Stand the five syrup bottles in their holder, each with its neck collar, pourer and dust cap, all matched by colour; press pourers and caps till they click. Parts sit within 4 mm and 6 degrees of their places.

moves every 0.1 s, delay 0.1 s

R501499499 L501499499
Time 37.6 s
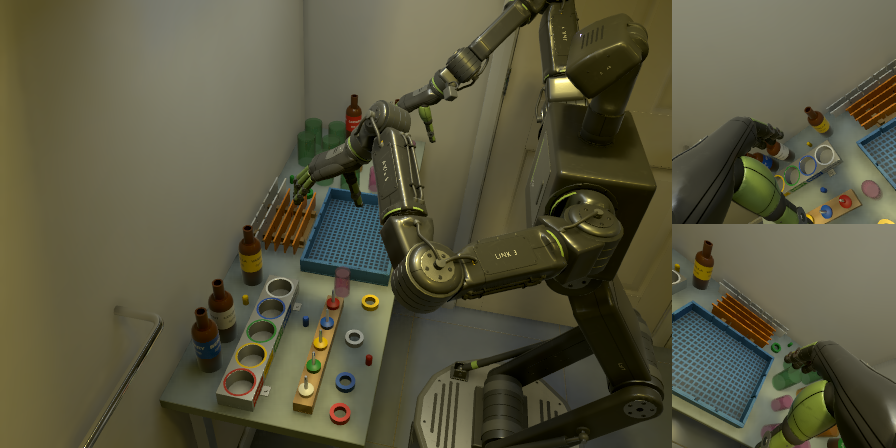C539 R552685564501600500402501522096t515488623i521606624m504606625r487607622l472604602e633604600 L501670479500600501597500477096t515512623i521394624m504394625r487393622l472396602e539650403

Lm500502500
Li498500500m500519499r500511501l500502501
Li496500500m500544485r500542494l502524507
Li495500500m501555462r502563467l506554496
Lm502540457r503550448l507561468
Li498500500m502517469l505538455
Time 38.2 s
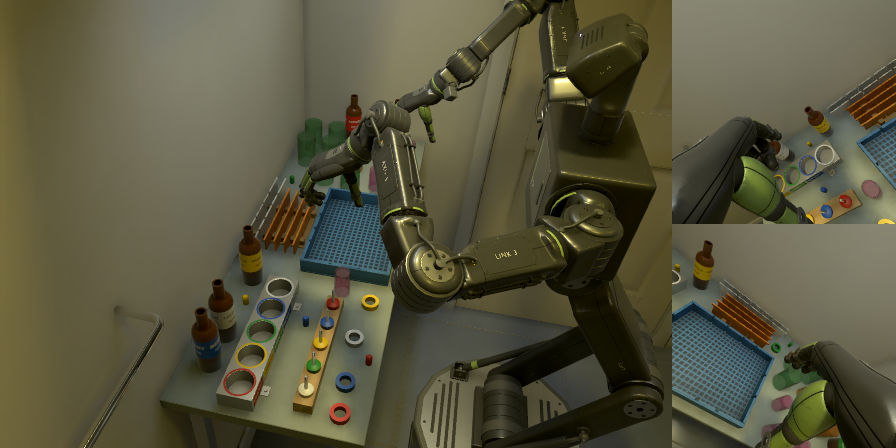C539 R552685564501600500402501522096t515488623i521606624m504606625r487607622l472604602e633604600 L501670479500600501597500477076t515512623i517395624m505448599r488450602l476438605e539650403

Ll501511465
Lm500501494l500500486
Lm500500496r500500495l501500495
Rm500498500 Lm500500497l501499497
Ri498500500m500481499r500489501l500498501 Ll500499497
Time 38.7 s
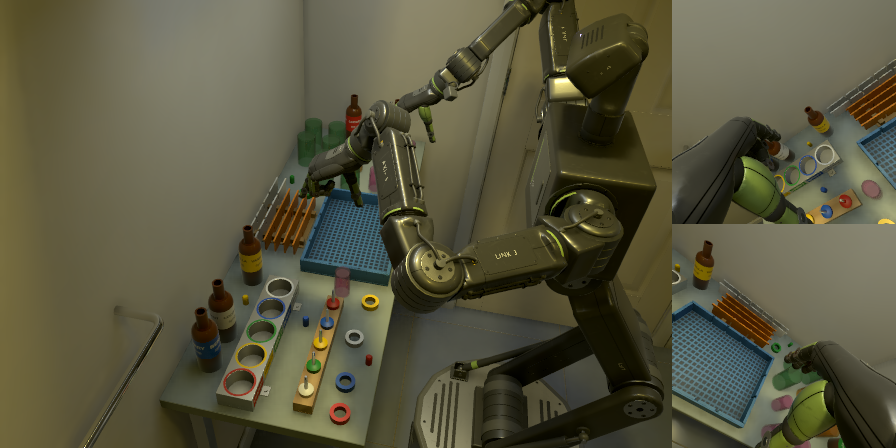C539 R552685564501600500402501522096t515488623i521606624m504606625r487607622l472604602e633604600 L501670479500600500597500477072t515512623i515394624m506456575r490460567l479462561e539650403

Ri496500500m500456485r500458494l502476507 Ll500499499
Ri495500500m502445462r502437467l506446496
Rm502460456r503450448l507439468
Ri498500500l505462455
Rl501489465
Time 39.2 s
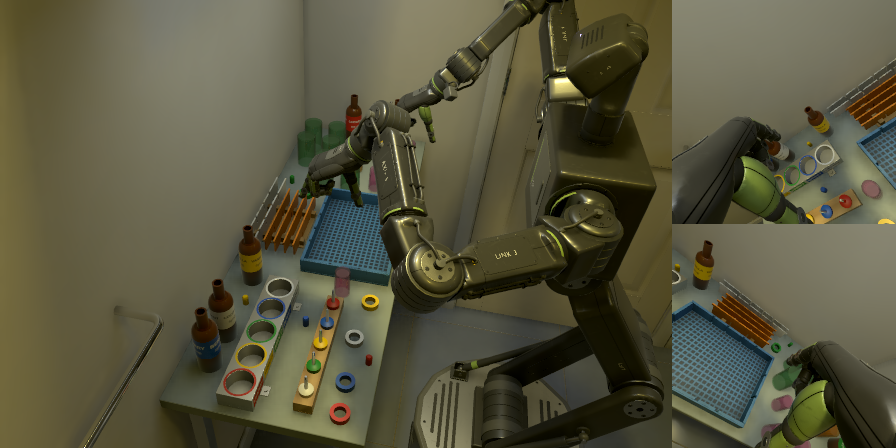C539 R552685564501600500402501522072t515488623i516604624m506545585r490540580l478541586e633604600 L501670479500600500597500477072t515512623i515394624m506456575r490460566l479461560e539650403

Rm500499494l500500486
Rt500501500i500499500m500500495r500501495l500501494 Lt500499500i500501500
R501491500t500512501i500489501 L497499502t500488501i500511501
R502478500t500514501i500488501 L490498505500502500500t500488501i500512501
R504464502t500515501i500485501r500500499 L481499509500503500500t500485501i500515501
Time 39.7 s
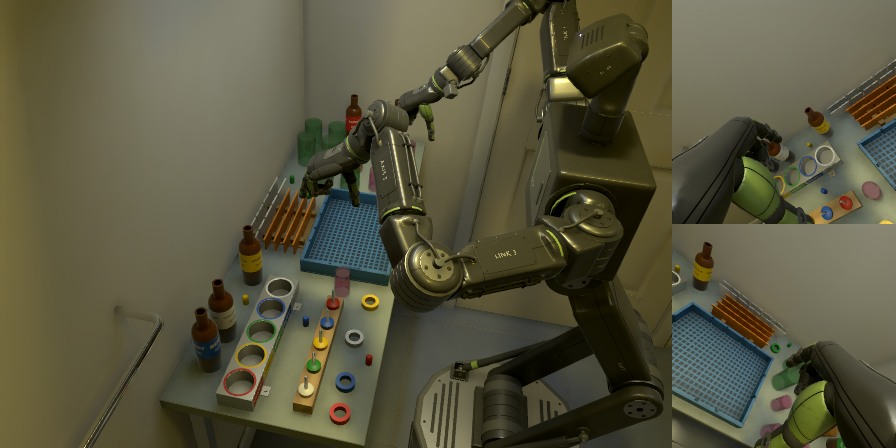C539 R552682564501600500402501522061t515495624i516598625m506544574r490540567l478539560e634604600 L500670480500600500597500476061t515505624i515402625m506456575r490460566l479461560e539650403

R507454505t500513500i500486500 L473502514500504500500t500487500i500514500
R513450509500501500500t500513500i500487500 L468506517500505501500t500487500i500513500
R520453515500502500500t500507500i500493500 L466509518500505501500t500487500i500511500
R527462524500503501500t501515499i501487499m500500499r500500498l500501498 L466512518500505501500t501485499i501514499m500500498r500499499l500500499
R533475532500504502500t500503500i500496500m501500500r499500500l501500500 L467516517500505501500t500497500i500503500m500500499r500499500
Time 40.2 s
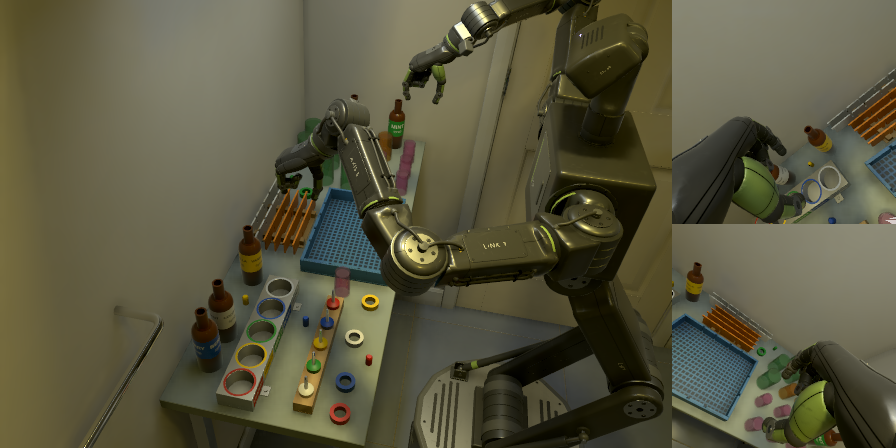C539 R559658570500600500403500524033t515513624i516579625m506544574r490540566l478539560e649605600 L483673489501600500595499468031t515485624i516422625m506456574r490460566l479461560e535651413

R533489536501506502500t499502500i499499500r500500501 L470518515501505501500t500499500i500503500
R528500535501507502500t501514497i501486497m500500499r500500499l500500499e521550520 L474517513501504501500t499503500i499496500m500500501
R524507533501507501500t499500500i500501500m500500501r501500500l500501500 L476517511500503501500i499498500
R519512532502508501500t500497501m500500501r500499500l500501500e515538508 L478519511500503501500
R516515532502509501500t499492501m500500501r500500501l500500501e525516494 L480519510501503500500
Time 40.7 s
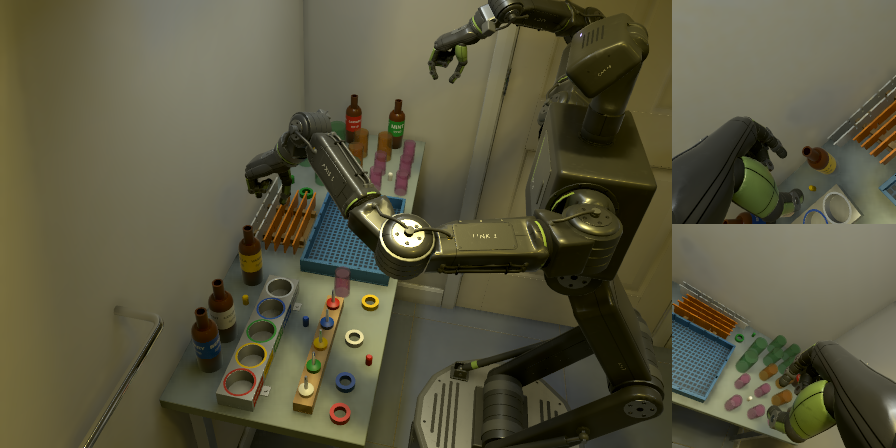C539 R574656591494600501407494536022t515521624i516573625m506543574r491540566l479540559e666634611 L466684498500600500592500460027t515483624i515424625m506456574r490459566l479461559e533656428

R516518534502510501500e532502485 L480521508501503500500
R514522538502511501500t500499500i499501500 L480526509500503501500
R511527542502513501500 L481529509500503501500
R506530544502514502500 L484529508500503501500
R501531543503515502500 L489525505
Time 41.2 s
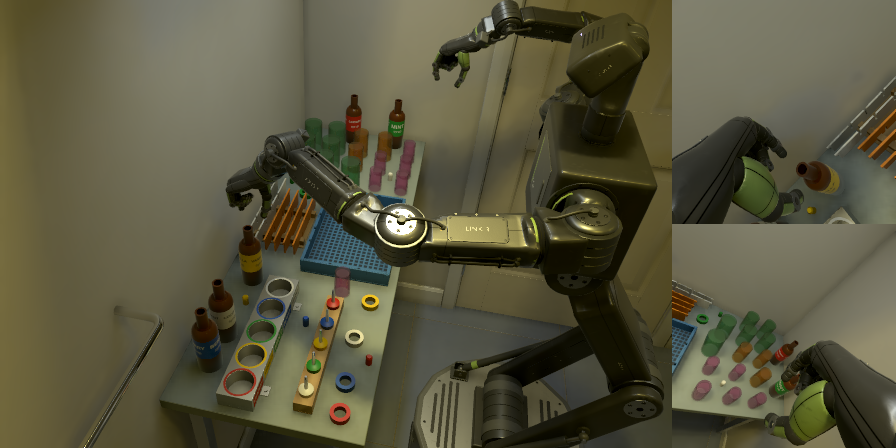C539 R580668611493600504416492554027t515518624i515576625m506544575r490540566l478539560e679634604 L456698502501600500590499456028t515483624i515424625m506456574r490459566l479461559e533660438

R497531542503516501500 L495518502
R494530541502517501500 L498511500
R489530540502517502500
R485530539503517502500
R482530538503518502500
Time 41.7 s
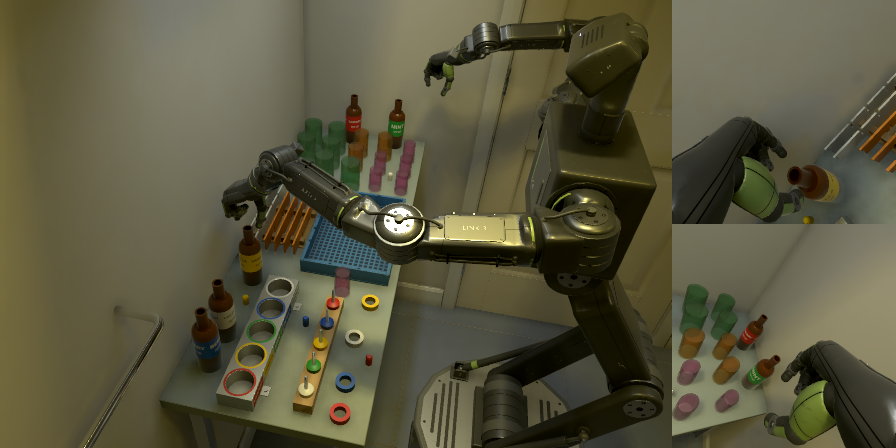C539 R577685635492599509436488576027t515518624i515576625m506544575r490540566l478539560e675635607 L454705504500600500589500455028t515483624i515424625m506456574r490459566l479461559e533663443

R479529537503519502500
R475528536504519501500
R473525533504518501500
R472522529504517502500
R475518524504515502500
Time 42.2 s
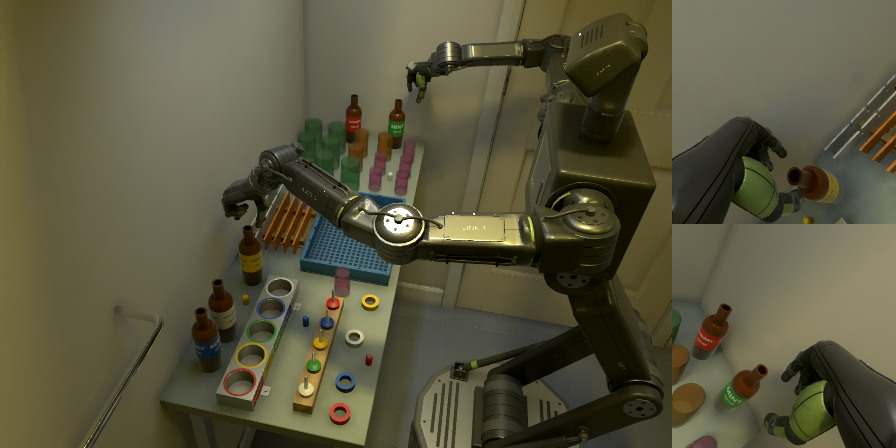C539 R563702658494598518469481593027t515518624i515576625m506544575r490540566l478539560e650655619 L454705504500600500589500455028t515483624i515424625m506456574r490459566l479461559e533663443

R481512516503511501500
R488506509501507500500
R495501503500504500500
L502499498
R501499499501500501500
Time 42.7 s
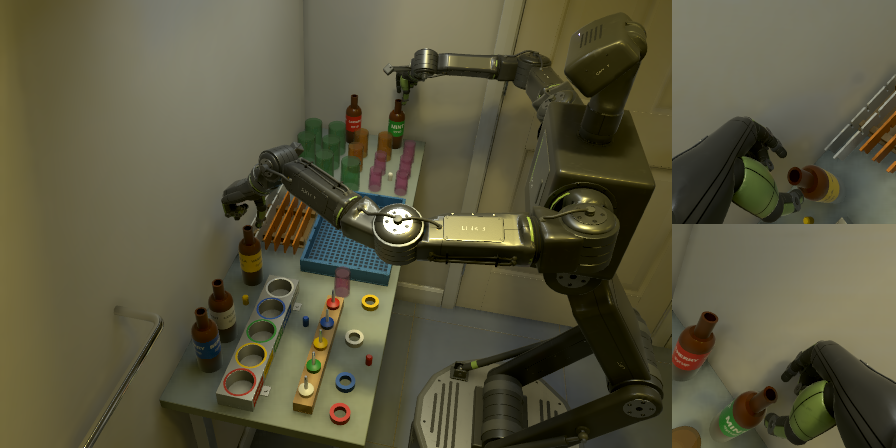C539 R557706664496598520480480596027t515518624i515576625m506544575r490540566l478539560e641664619 L454705504500600500589500455028t515483624i515424625m506456574r490459566l479461559e533663443

hold
R500499498
hold
hold
R501497498 L502498498
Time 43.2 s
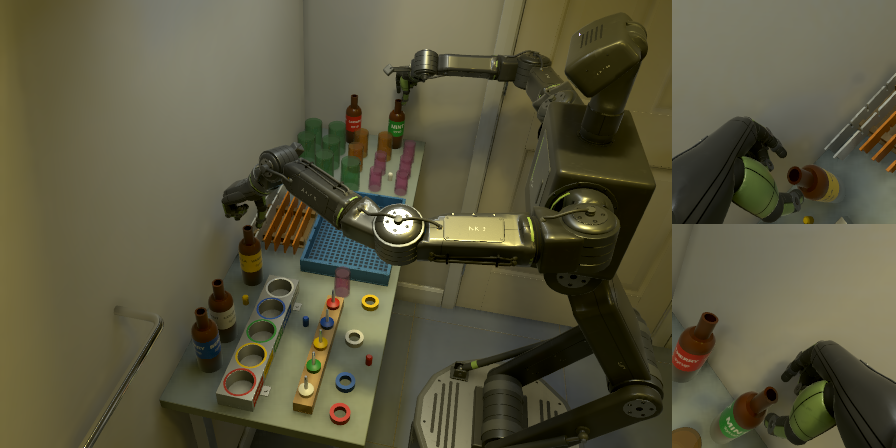C539 R557706664496598521480479596027t515518624i515576625m506544575r490540566l478539560e641664619 L454705504500600500589500455028t515483624i515424625m506456574r490459566l479461559e533663443

R501496498 L502497498
hold
R501498498
hold
Lt500499500i500501500
L501502498t500495500i500504500
L500508498
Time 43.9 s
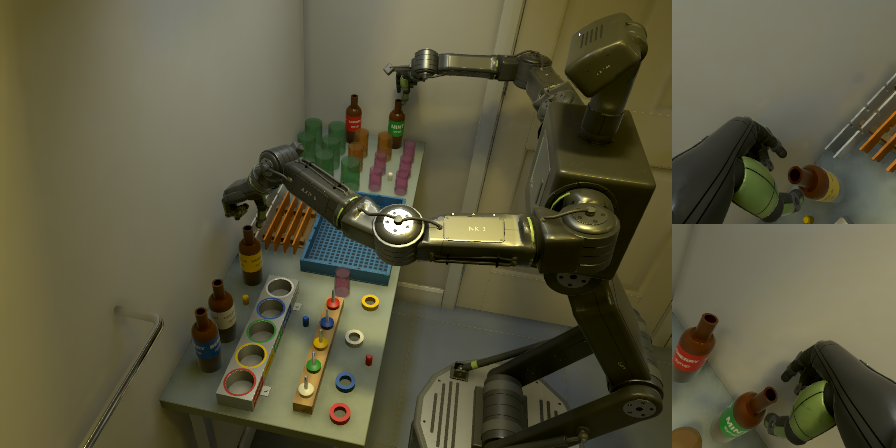C539 R557705663496598521480479596027t515518624i515576625m506544575r490540566l478539560e641664619 L454705504500600500589500455027t515482624i515425625m506456574r490459566l479461559e533664442

L500514497501500499500t500496500i500504500
L500517498t500497500i500504500
L500515498t500497500i500504500
L501512499t500497500i500504500
L502506499t500497500i500504500
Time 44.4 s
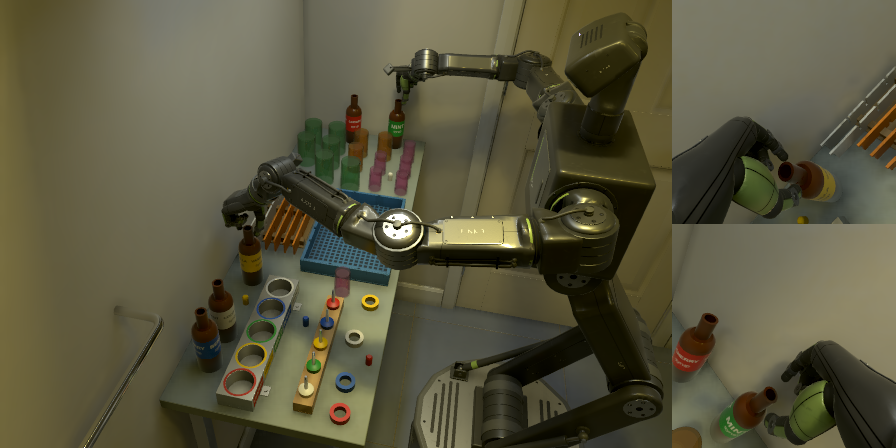C539 R557705663496598521480479596027t515518624i515576625m506544575r490540566l478539560e641664619 L453712504501600501589500455018t515477624i515430625m506456574r490459566l479461559e534667443

L502502499t500496500i500504500
Li500504500
L501499498t500502500i500504500
Li500505500
Lt500496499i500504499
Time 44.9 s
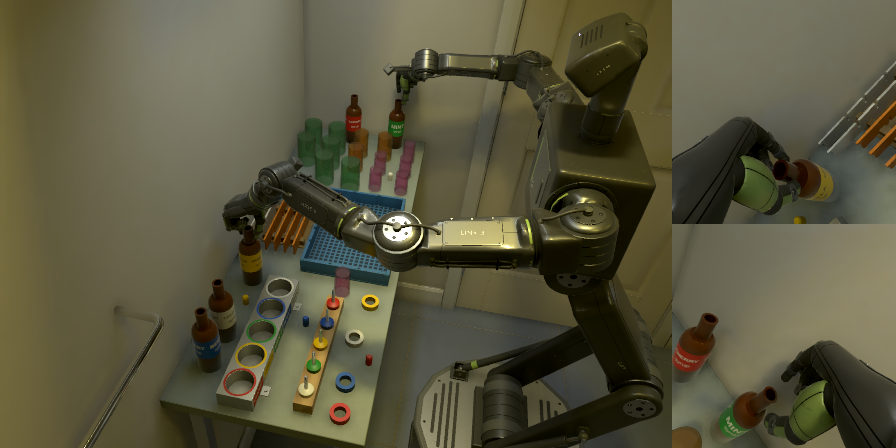C539 R557705663496598521480479596027t515518624i515576625m506544575r490540566l478539560e641664619 L453715504501600501589500455013t515474624i515436625m506456574r490459566l479461559e534668443

Lt501488498i501509497m500500497r500500497l500500498
Lt501482496i502514495
Lm500500497r500500497l501500497
L501493498t501484496i503516495m500500497r500500497e500493500
L502484497m500500497l501499498
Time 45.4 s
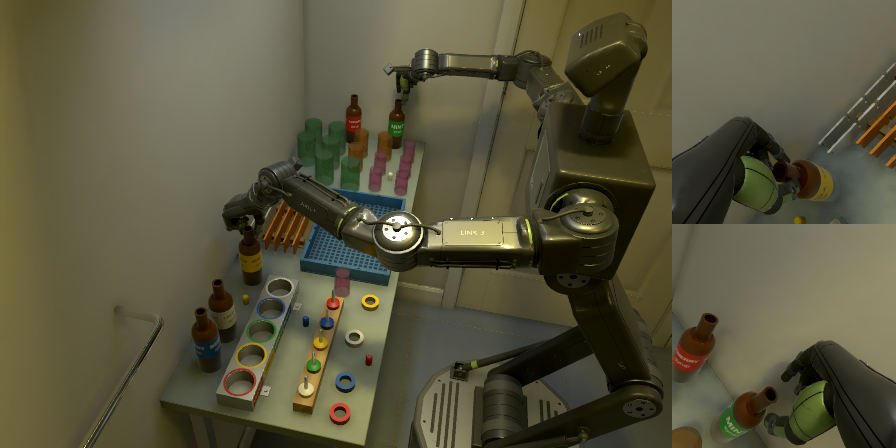C539 R557705663496598521480479596027t515518624i515576625m506544575r490540566l478539560e641664619 L453715504501600501589500455009t515471624i515438625m506456571r490459563l479461557e534668443

L503472493m500500497r500500497l500500498
L506463486500498500500i502516494m500500497l500500498
L509461475500495500500m500500497r500500497l500500498
L513466465500493500500
L515474457500492500500t502483495m500500497r499499497l500499498
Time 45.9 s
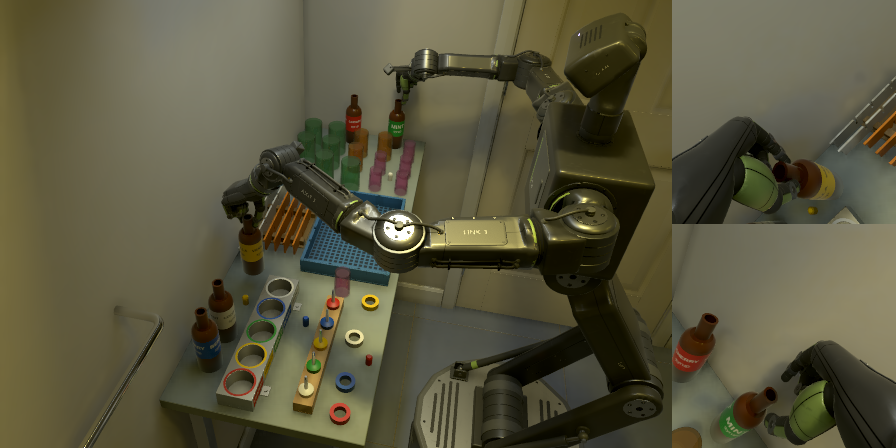C539 R557705663496598521480479596027t515518624i515576625m506544575r490540566l478539560e641664619 L456699496500600500591500459009t515471624i516439625m507456566r491460559l479460553e533661429

L515482453500491500500
L513490450500491500500e508499458
L510497449500490499500m500499498r500499499l500499499e511499460
L507503449500490499500e513501463
L505506448500490500500
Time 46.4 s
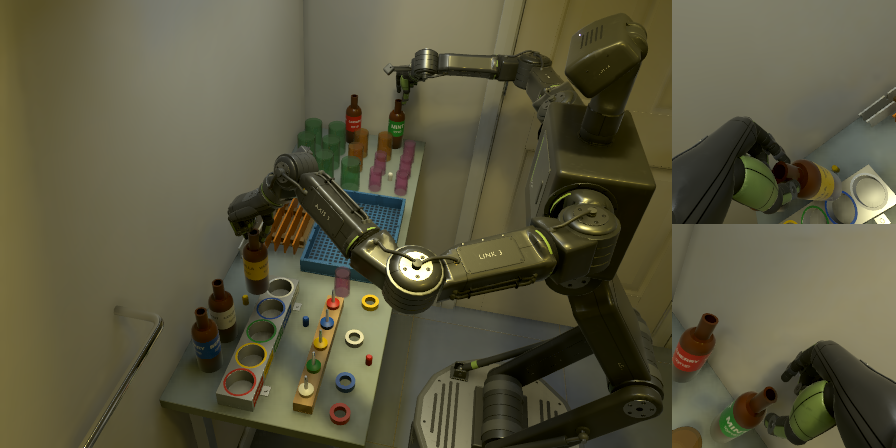C539 R557705663496598521480479596027t515518624i515576625m506544575r490540566l478539560e641664619 L462692472500600501597500474009t515471624i516439625m507456563r490459557l478459551e536660409

L502509449500490500500
L500511451500490499500
L498511456500492499500
L496510464500493500500
L496508473499495500500
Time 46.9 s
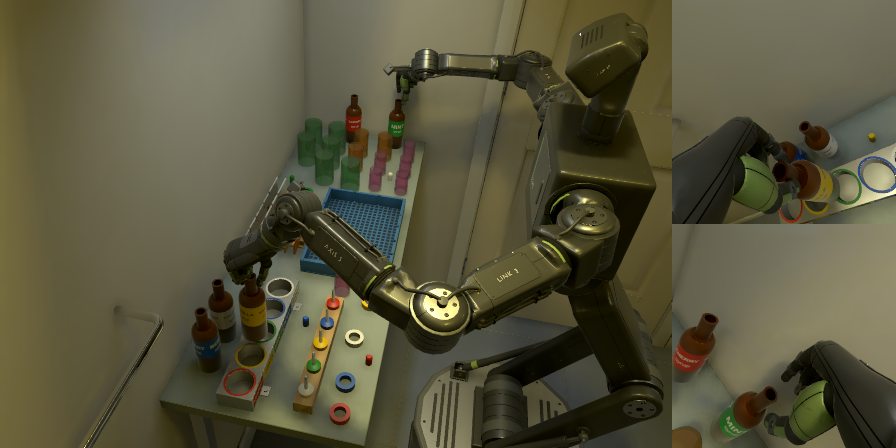C539 R557705663496598521480479596027t515518624i515576625m506544575r490540566l478539560e641664619 L462699444500600501600500493010t515471624i516439625m507455562r490458556l478459551e545664392

L497505481499496500500
L499502490
L500500496
hold
hold
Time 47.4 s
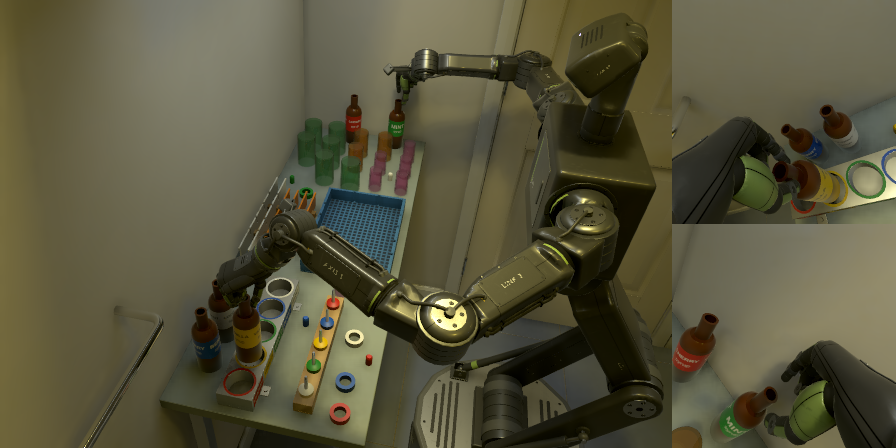C539 R557705663496598521480479596027t515518624i515576625m506544575r490540566l478539560e641664619 L460701437500600500600500498010t515471624i516439625m507455562r490458556l478459551e546664390

hold
L502500499
L502502499
L502503499
L502503499
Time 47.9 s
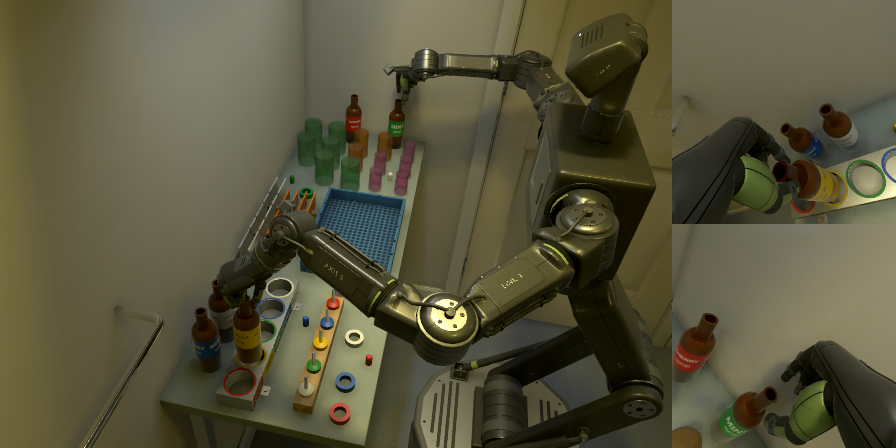C539 R557705663496598521480479596027t515518624i515576625m506544575r490540566l478539560e641664619 L460702437500600500600500498010t515471624i516439625m507455562r490458556l478459551e546665390

L502503498
L502502498
L502504499
L501505499
L501504499501500500500
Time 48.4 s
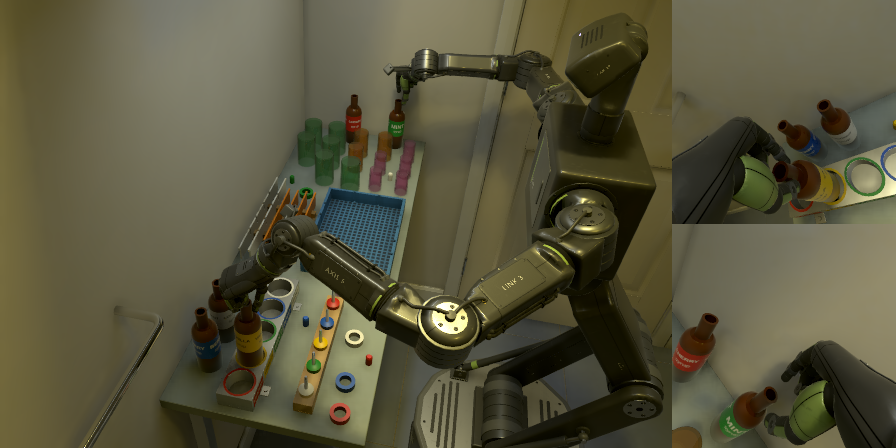C539 R557705663496598521480479596027t515518624i515576625m506544575r490540566l478539560e641664619 L461705437500600500600500498009t515471624i516438625m507455562r490458556l478459551e546666390

hold
Li502514495r500499499
hold
L502502498
L502498498i503516494
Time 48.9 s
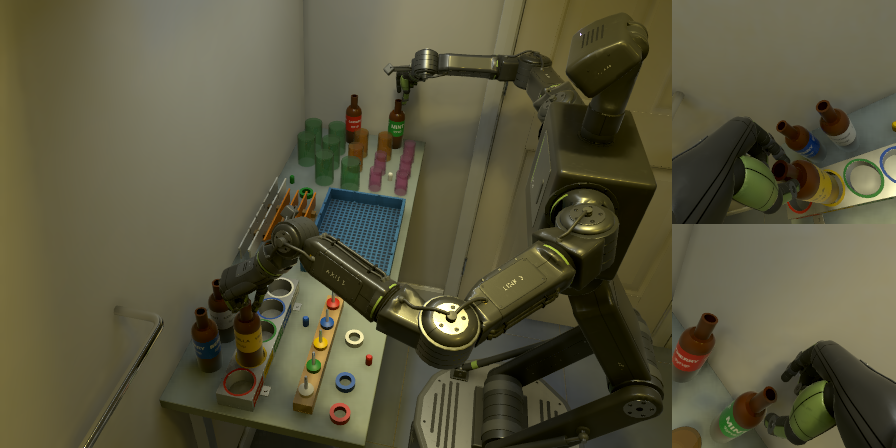C539 R557705663496598521480479596027t515518624i515576625m506544575r490540566l478539560e641664619 L461705437500600501600500498009t515470624i515438625m507455562r490457556l478459551e547666390

L502494498
Le499495500
L501496499
hold
L501497500
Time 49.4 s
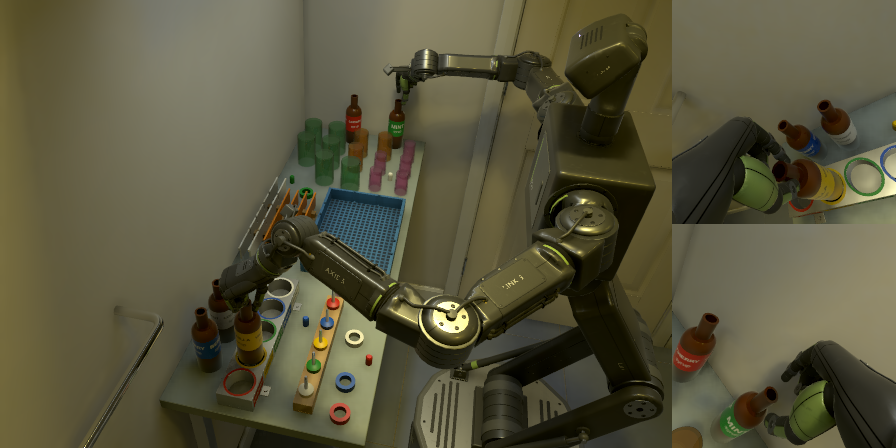C539 R557705663496598521480479596027t515518624i515576625m506544575r490540566l478539560e641664619 L461704436500600501600500498009t515470624i516438625m507455562r490457556l478459551e547665389

hold
hold
hold
L501499500
L501499501
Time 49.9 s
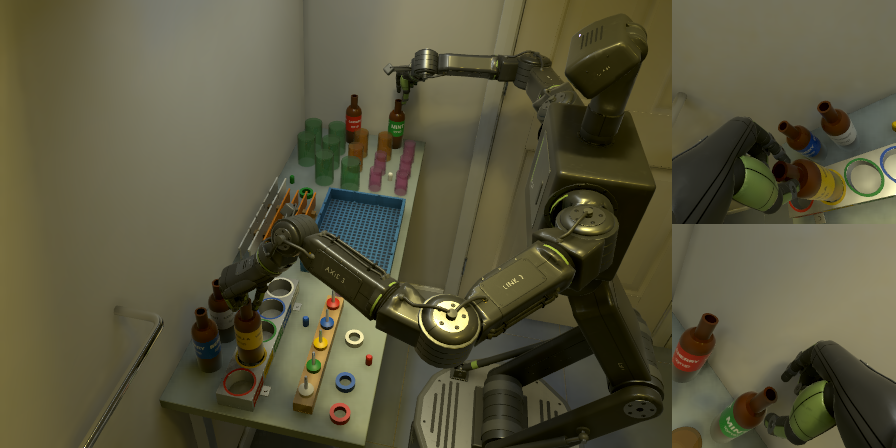C539 R557705663496598521480479596027t515518624i515576625m506544575r490540566l478539560e641664619 L461704437500600501600500498009t515470624i516438625m507455562r490457556l478459551e546665389

L500500501
L500500501
L501500501
L501502500
L501504499
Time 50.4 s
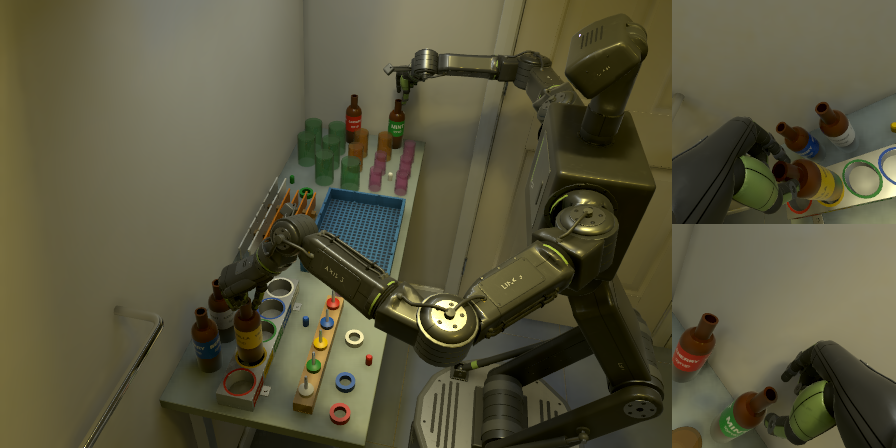C539 R557705663496598521480479596027t515518624i515576625m506544575r490540566l478539560e641664619 L461704438500600501600500498009t515470624i516438625m507455562r490457556l478459551e546665390

L501503498
hold
hold
hold
L501498500
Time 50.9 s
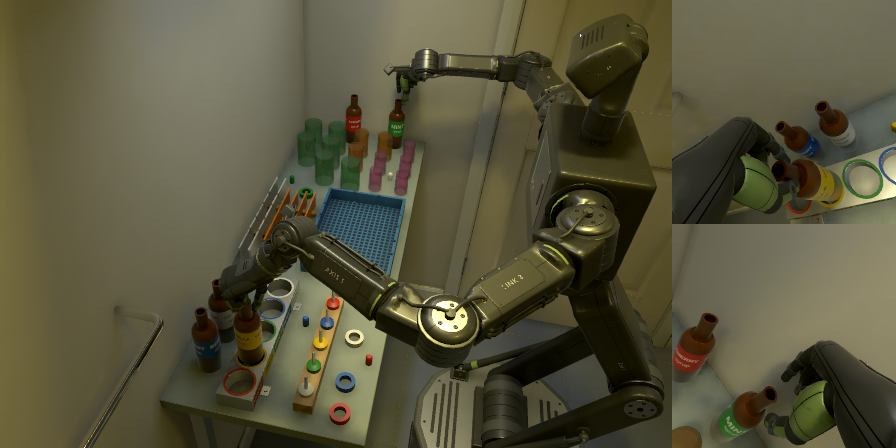C539 R557705663496598521480479596027t515518624i515576625m506544575r490540566l478539560e640664619 L461705437500600501600500498009t515470624i516438625m507455562r490457556l478459551e546665390

L502494499i502515495
L501494499
L501495499
hold
hold
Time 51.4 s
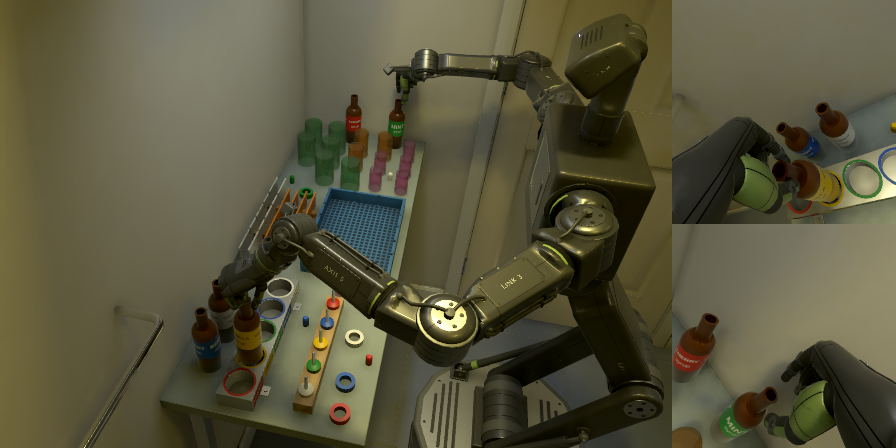C539 R557705663496598521480479596027t515518624i515576625m506544575r490540566l478539560e641664619 L461704438500600501600500498009t515470624i516438625m507455562r490457556l478459551e546665390

L501500499
L501502499
L502502499
L502501499
L501501499
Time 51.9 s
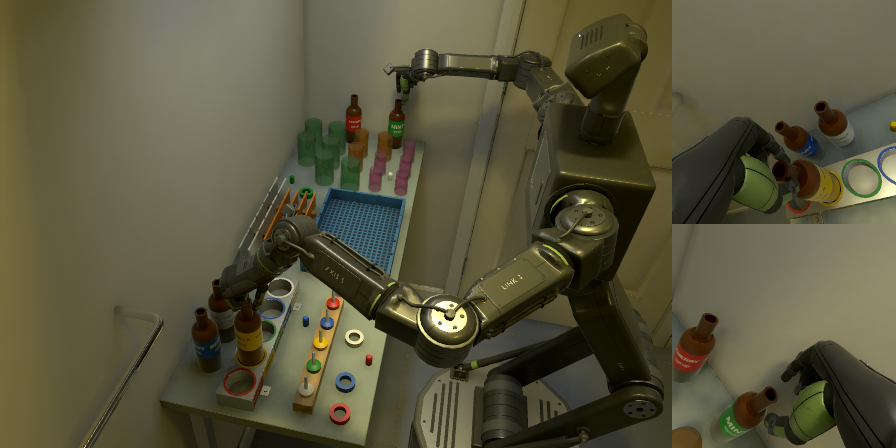C539 R557705663496598521480479596027t515518624i515576625m506544575r490540566l478539560e641664619 L461705438500600501600500498009t515470624i516438625m507455562r490457556l478459551e546665390

L501501499
hold
L501499499
hold
hold
L501503499
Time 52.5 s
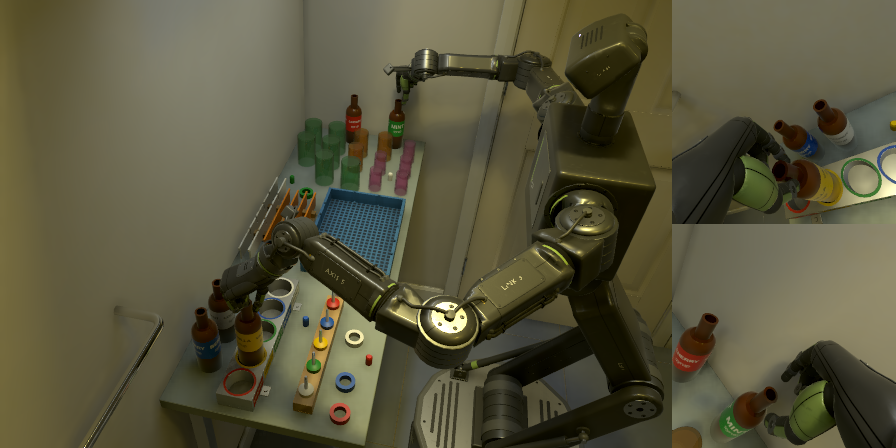C539 R557705663496598521480479596027t515518624i515576625m506544575r490540566l478539560e641664619 L461706438500600501600500498009t515470624i516438625m507455562r490457556l478459551e546666390

L501509499
L501513498
L501514498
L501511498
L501508499
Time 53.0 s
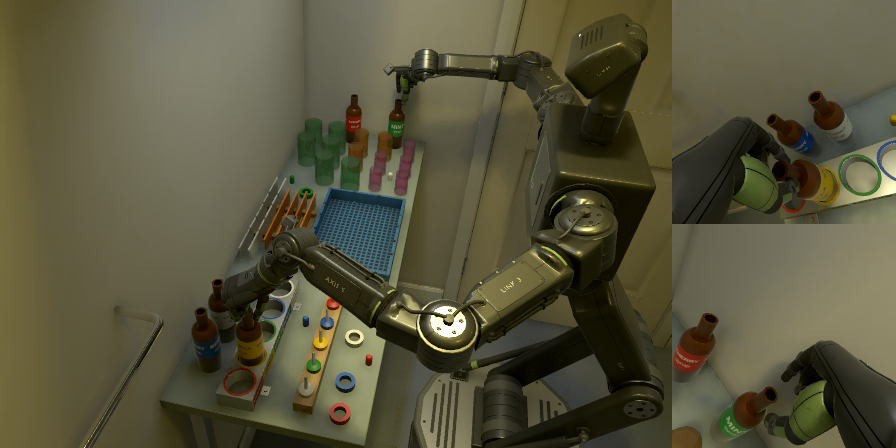C539 R557705663496598521480479596027t515518624i515576625m506544575r490540566l478539560e641664619 L461713437500600501600500498009t515470624i516438625m507455562r490457556l478459551e547669390

L501503499
hold
hold
Lt501492498i501508498
L501499499t500501500i500501500
Lt500502500i500498500
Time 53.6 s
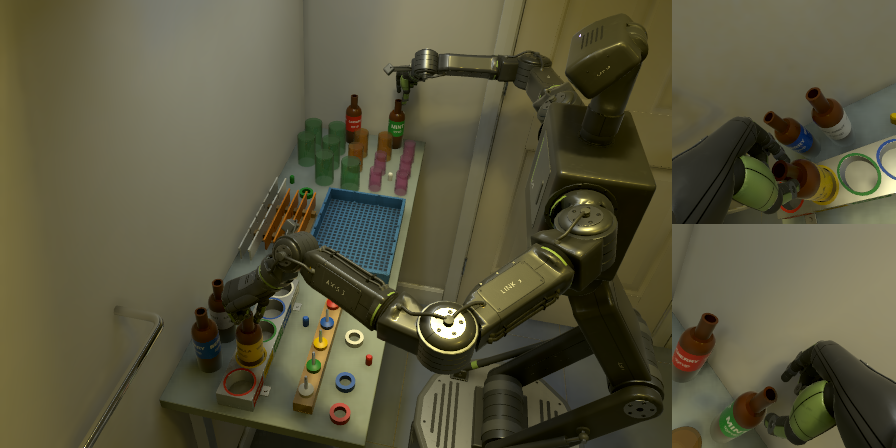C539 R557705663496598521480479596027t515518624i515576625m506544575r490540566l478539560e641664619 L461714437500600501600500498010t515471624i516437625m507455562r490457556l478459551e547669390

L501497500t500504500i500496500
L501488499t500510500i500489500m500500502r500501502l500501501
L502478500t500519500i500479500m500501506r500502506l501503503
L506473503500501500500t500516500i500483500r500501504l501502505
L514474507500504500500m500500506r500501503e501489496
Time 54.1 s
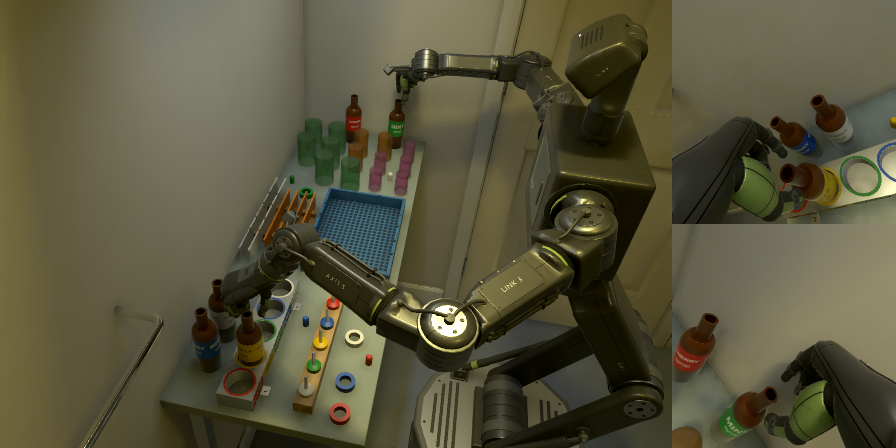C539 R557705663496598521480479596027t515518624i515576625m506544575r490540566l478539560e641664619 L462706438500600500600500498037t515488624i515417625m507456567r490459560l479461554e547666389

L526483515500508500500m500500506r500501505e506491490
L537496522500512500500l500500502
L542506525500514500500m500501503r500500504
L543511525500514500500l500500502
L541514526500515499500m500500501
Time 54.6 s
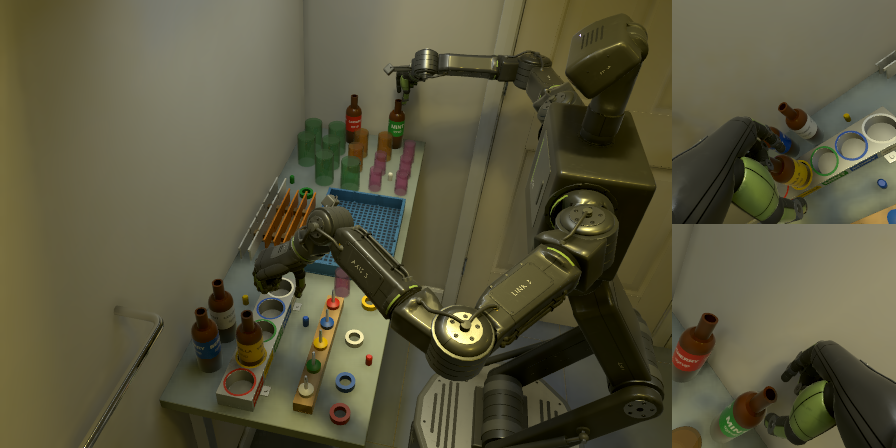C539 R557705663496598521480479596027t515518624i515576625m506544575r490540566l478539560e641664619 L479704448499600500598501479041t515492624i516415625m507456573r490460565l479461557e551665384

L540515526500515499500l500500502
L540516526501515500500
L540517526501515500500
L540518527500515499500
L539519527500515499500
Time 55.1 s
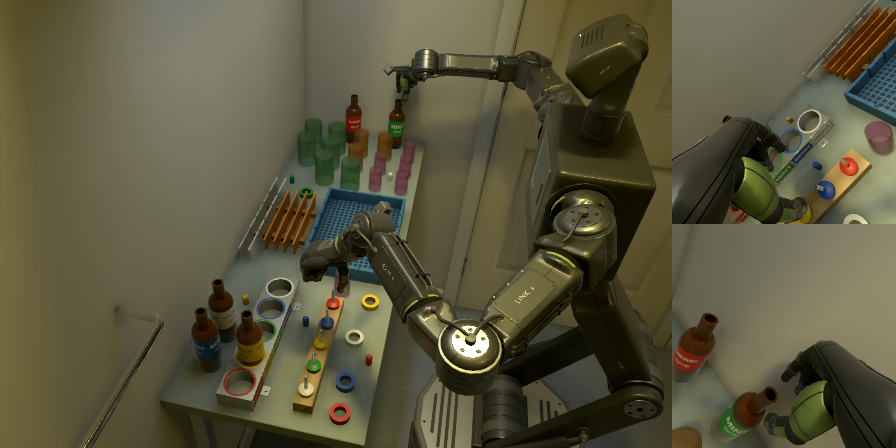C539 R557705663496598521480479596027t515518624i515576625m506544575r490540566l478539560e640665619 L501713463500600500588500452041t515492624i516415625m507456574r490460566l478461559e554669381

L537521527501515500500e497508507
L536523526501515500500
L534526525500514500500
L531530523500513500500
L524534517500510500500
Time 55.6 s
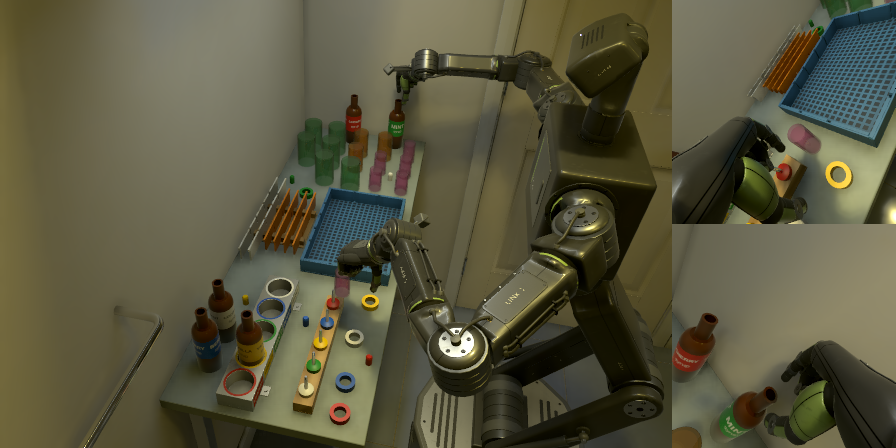C539 R557705663496598521480479596027t515518624i515576625m506544575r490540566l478539560e640664619 L521727478500600500571500430041t515492624i516415625m507456574r490460566l478461559e553675385

L516535511501506500500
L508529505501503500500
L503519500
L501509498
L501502499500500500500
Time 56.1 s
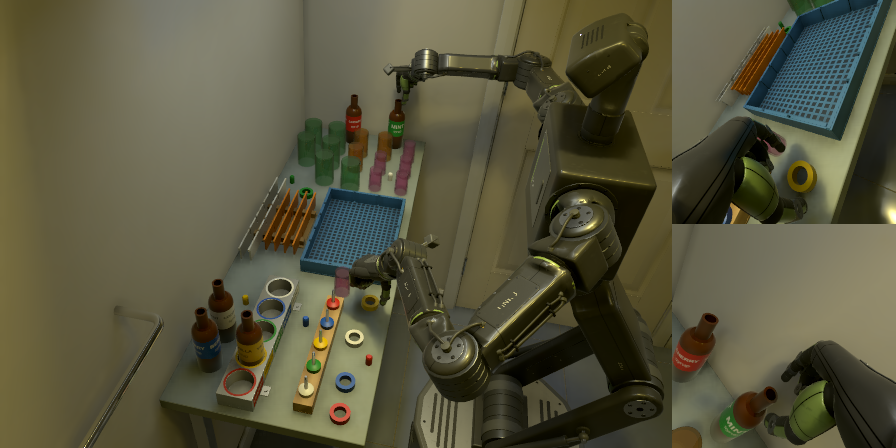C539 R557705663496598521480479596027t515518624i515576625m506544575r490540566l478539560e640664619 L527742483500600500565500424041t515492624i516415625m507456574r490460566l478461559e554685388

L500499499
hold
hold
hold
L500504499t500495500i500505500
L500509500
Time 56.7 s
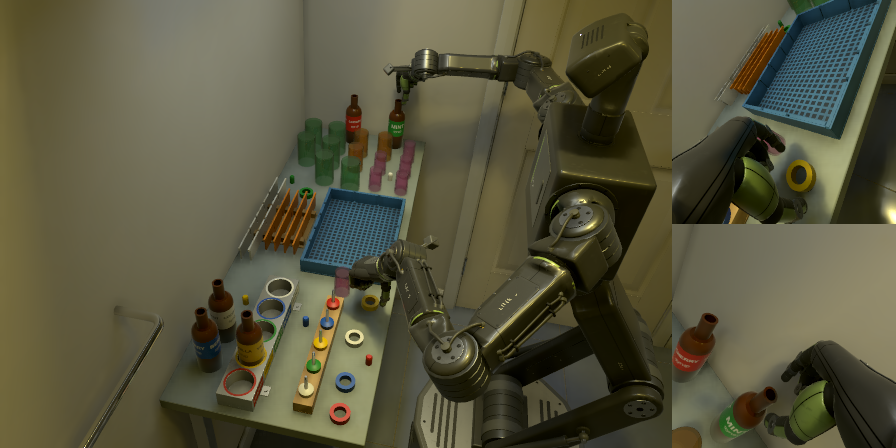C539 R557705663496598521480479596027t515518624i515576625m506544575r490540566l478539560e640664619 L526742483500600500565500424041t515492624i516415625m507456574r490460566l478461559e553685388

L501512500501500500500t500495500i500505500
L500513499t500496500i500505500
L500511499t500497500i500505500
L501508499t500497500i500505500
Lt500496500i500505500
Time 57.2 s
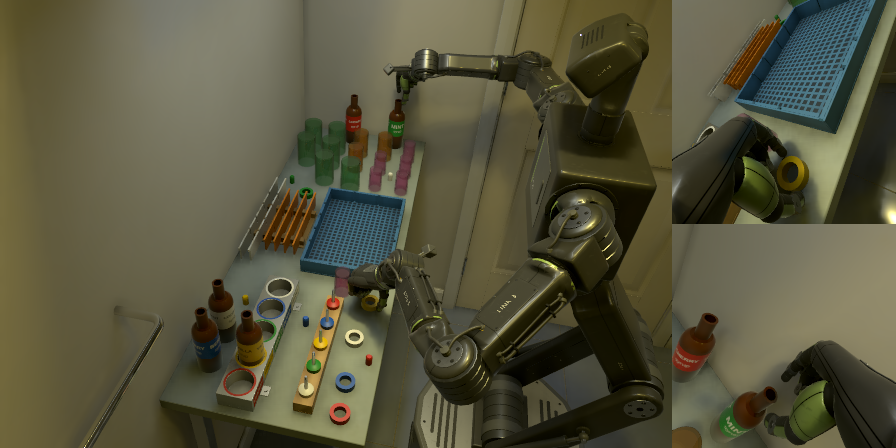C539 R557705663496598521480479596027t515518624i515576625m506544575r490540566l478539560e640664619 L526749483500600501565501424029t515484624i516424625m507456574r490460566l478461559e555688389

Lt500496500i500505500
Lt500496500i500505500
Lt499500500i500502500
Lt500495499i500505499
Lt501488498i501510498m500500497r500500497l501499498
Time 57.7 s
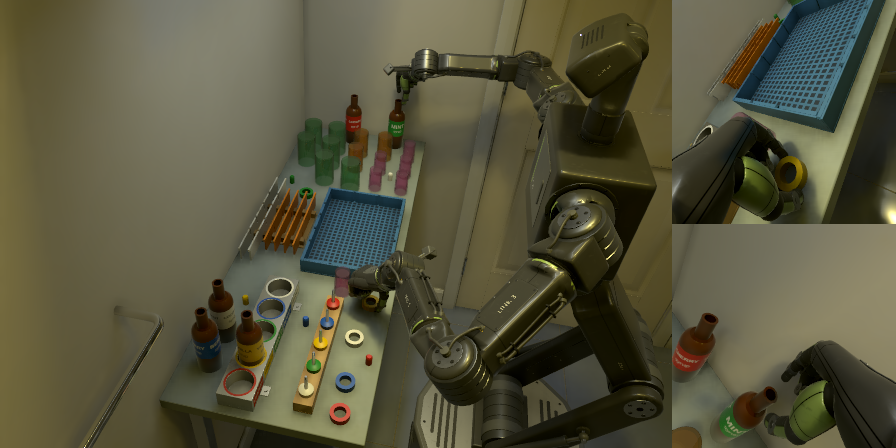C539 R557705663496598521480479596027t515518624i515576625m506544575r490540566l478539560e640664619 L526750483500600501565501424025t515482624i515428626m507456574r490460566l478461559e555689389

Lt501484497i501515496
Lm500500497r500500497l501499497
L500497499t501484497i502516496m500500497r500500497
L500487499m500500497l500500498e496491499
L499474498m500500497r500500497l500500498
